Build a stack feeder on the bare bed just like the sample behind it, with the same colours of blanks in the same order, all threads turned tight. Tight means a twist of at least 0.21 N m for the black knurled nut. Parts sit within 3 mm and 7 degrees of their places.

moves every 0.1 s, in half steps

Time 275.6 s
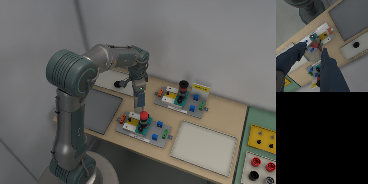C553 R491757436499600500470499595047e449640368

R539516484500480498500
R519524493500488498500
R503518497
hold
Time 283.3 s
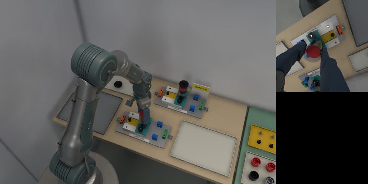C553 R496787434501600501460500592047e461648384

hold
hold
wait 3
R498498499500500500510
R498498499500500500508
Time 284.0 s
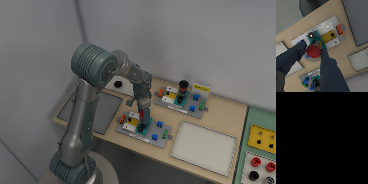C553 R496787434501600501461500592047e461648384

hold
hold
hold
R500494498
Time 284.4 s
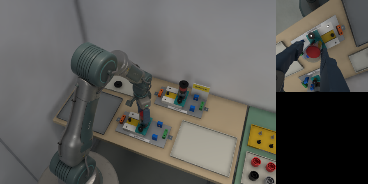C553 R495787434501600500461500592055e461648384

R498490499
R498474500
R498456500
R496450507500498500500
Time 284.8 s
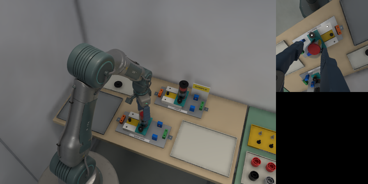C553 R495781434501600501460500592055e459647381

R489458515500496500500
R477474539500494502500
R464488562501490504479
R451502586501484504500
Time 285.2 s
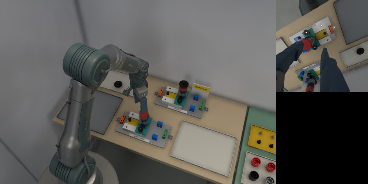C553 R490777443500600501455499589050e456646382

R440512601503480503500
R435518611505478505500
R433522613506476507500
R436526615506476507500
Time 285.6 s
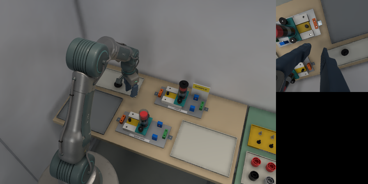C553 R478781466497600502442496581034e454653396

R438530614507474504500
R437534612508474506500
R437538610508476506500
R441546603508478506500
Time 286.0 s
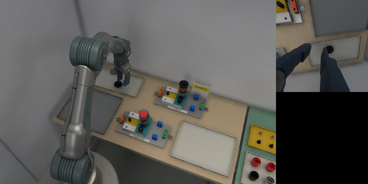C553 R465788489493600504429492570034e452664411

R447556593507480504500
R460564572507482504500
R475570547507486502500
R489564521507490502500
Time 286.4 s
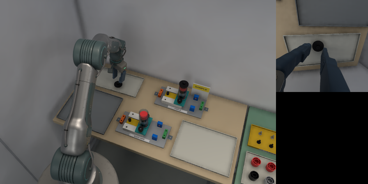C553 R458802503490599506422488561034e449677424

R496550507504494501500
R500528500
R501510498
hold
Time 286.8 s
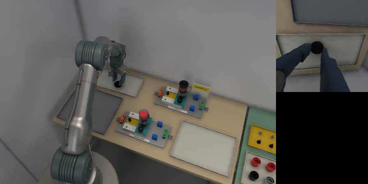C553 R457808503490599507420487559034e450682427

hold
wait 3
R501496496
R503496495
hold
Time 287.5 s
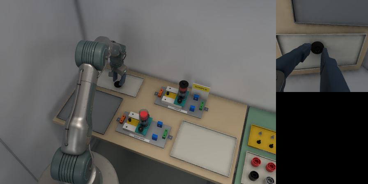C553 R458807503490599507421487559034e450682427

hold
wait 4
R502512500500500500492
R502526500
R504532499
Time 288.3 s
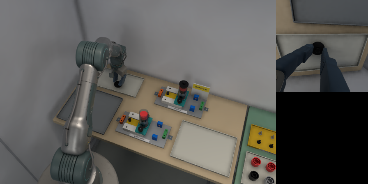C553 R458809503490599507421487559027e450684428

R503524497
R503512495
R501502496502500500474
hold
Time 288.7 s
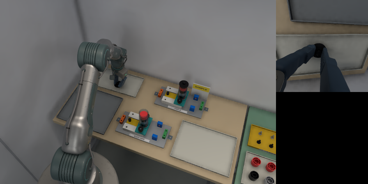C553 R458814503490599507420487559015e451686429

hold
hold
R501494498
R501476498
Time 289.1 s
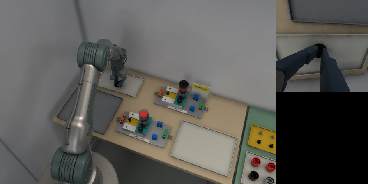C553 R458814503490599508420487559014e451685429

R503450495500500502500
R507424486
R514410472
R524408449
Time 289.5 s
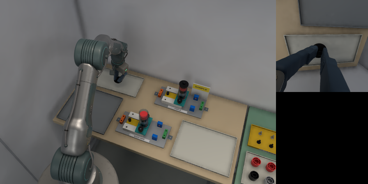C553 R460799500489599508421486559014e451677423

R536416427
R547426408500500502500
R553434398
R558444391
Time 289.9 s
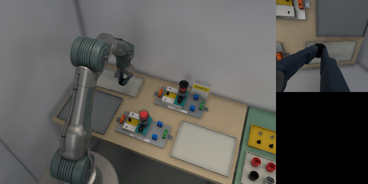C553 R469785482488599510421485559014e454661408

R559450389498500500500
R561454386
R560458384498500500500
R560462382
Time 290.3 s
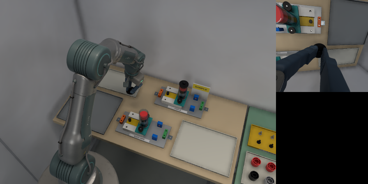C553 R481776459488599510421484559014e456650391

R560466382498500500500
R559470387
R554478394498500500500
R546490410
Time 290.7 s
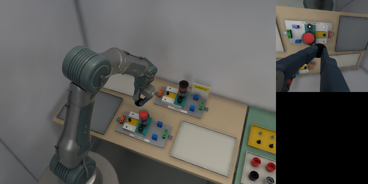C553 R492771437487599510421484559014e457644376

R534502430498500500500
R521516458
R509524479
R502518493
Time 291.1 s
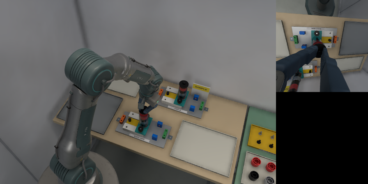C553 R496774430487599509421484559014e460643373

hold
hold
hold
hold
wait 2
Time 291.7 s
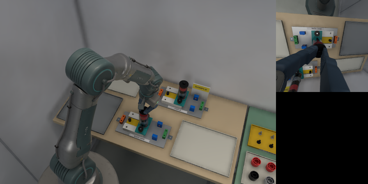C553 R496775430487599509421484559014e460644373

R498500500
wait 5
R498498499
hold
hold
hold
R497498497
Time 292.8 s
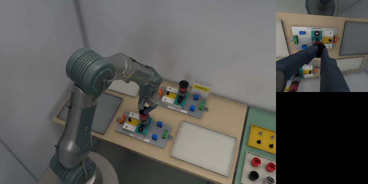C553 R496775430487599509421484559014e460644374

R499504494500500498500
R499508494
R500510498
R498508500
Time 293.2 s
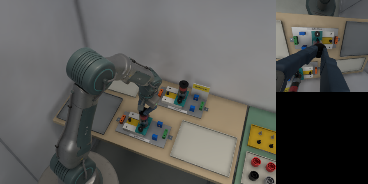C553 R496777429488599509421485559014e461644374

R498508499
R497510497
R500510498
R500508498
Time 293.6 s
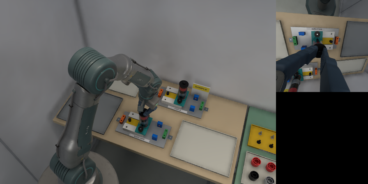C553 R496778429488599509421485559014e461645375

R500498498
hold
hold
R498498499
hold
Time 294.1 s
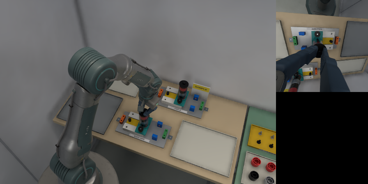C553 R496778429488599509421485559014e461645375

hold
R498498499500500500510
R498498499500500500507
hold
hold
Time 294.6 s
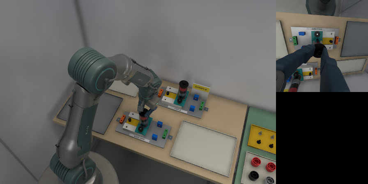C553 R496778429488599509421485559022e461645375

hold
hold
R500496500
R498494500
R498482500
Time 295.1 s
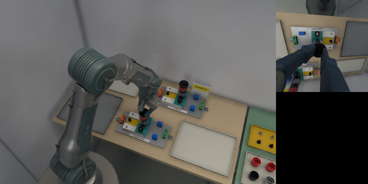C553 R496778430488599509421485559021e461645375

R498460499
R494434493
R487414482
R475410467500500500540
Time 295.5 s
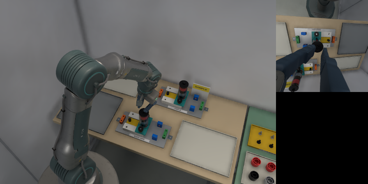C553 R495767429488599509421485559021e455641368

R463420449500500500540
R457438441498500500540
R457458443498500500540
R469476458498498500540
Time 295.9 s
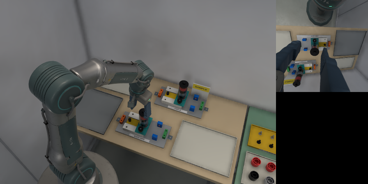C553 R488754418489599509421485559061e443636354

R483490480498498500529
hold
hold
hold
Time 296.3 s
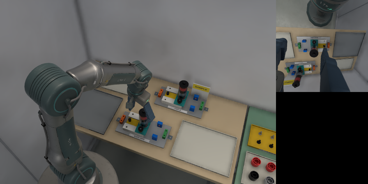C553 R486753416488599508420486559090e441636351

hold
hold
hold
hold
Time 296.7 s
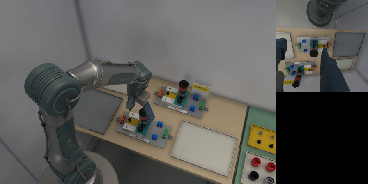C553 R486753416488599508420486559090e441636351

hold
hold
hold
hold
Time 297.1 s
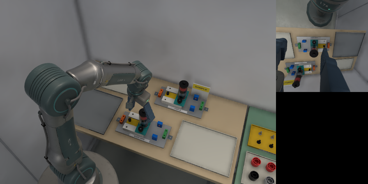C553 R486753416488599508420486559090e441636351

done
